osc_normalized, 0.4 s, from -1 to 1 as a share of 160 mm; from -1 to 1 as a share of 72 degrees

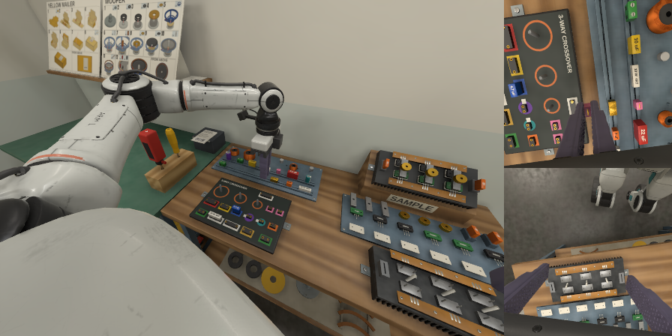R 392 -202 235, 0 0 -100, 0 100 0, 128. L 495 312 79, 1 0 -100, 96 29 1, 11. Base. Head 41 40. Camera 134 56 473, 58 50 -64, 66 -75 0

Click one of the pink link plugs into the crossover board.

[0.000, 0.000, 0.000, 0.000, 0.000, 0.000, -1.00, -0.321, -0.392, -0.092, 0.000, 0.000, 0.000, 1.00, 0.000, 0.000, 0.000, 0.000, 0.000]
